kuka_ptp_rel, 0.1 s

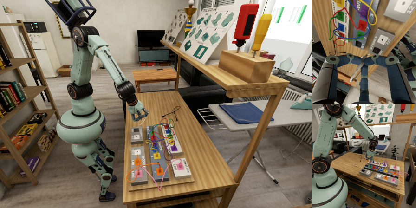R joints 42 17 117 37 48 124, 382 -205 1038, 27 30 -92, -95 26 -20, 7, tips 0 -14 132, 7 4 132, -10 7 132. Torso joints 316. Base. Camera 358 -978 1580, 13 86 -50, 99 -15 0

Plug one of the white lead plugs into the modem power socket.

PTP_REL {A1 2.43, A2 1.54, A3 -0.06, A4 1.90, A5 -0.45, A6 -2.18}
GRIP(0.0)
